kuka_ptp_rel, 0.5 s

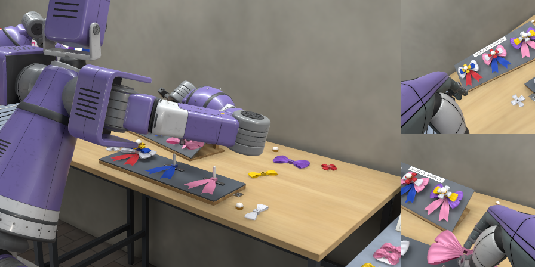R joints 103 53 -78 132 45 -71 92, 479 -70 118, 2 37 -93, 100 -5 1, 5, tips 15 32 125, 16 60 125, 6 44 73, -10 41 65. L joints 27 72 43 129 80 -99 26, 388 381 249, 0 0 -100, -100 0 0, 96, tips 15 12 123, 21 -106 124, 4 -106 125, -13 -107 122. Torso joints 366. Base. Camera -792 -1108 690, 75 58 -32, 62 -79 3

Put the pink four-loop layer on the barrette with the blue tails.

R: PTP_REL {A1 -1.60, A2 -1.40, A3 -0.79, A4 -0.53, A5 -2.01, A6 1.11, A7 -0.54}
R: GRIP(1.6)
L: PTP_REL {A1 -0.02, A2 -0.06, A3 0.03, A4 -0.05, A5 -0.02, A6 -0.02, A7 -0.09}
